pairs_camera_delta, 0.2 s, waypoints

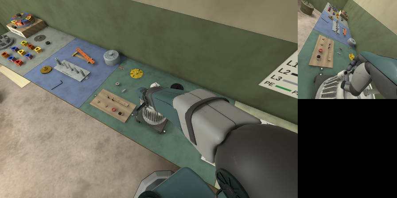R -29 19 704, 4 52 86, -43 -76 48, 5, tips 16 32 107, 18 62 108, 6 43 74. Base. Head 58 58. Camera 1609, 0 -53 -85

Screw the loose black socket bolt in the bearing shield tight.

position x=-2 y=+0 z=+0 rotation rx=+3.2 ry=+0.0 rz=-10.8 grip=-1 thumb thumb_x=+1 thumb_y=+0 thumb_z=-1 index index_x=-1 index_y=+1 index_z=+0 middle middle_x=+0 middle_y=+0 middle_z=+0 | base forward=+0 left=+0 turn_left=+0.0 | head pan=-0.1 tilt=+0.0
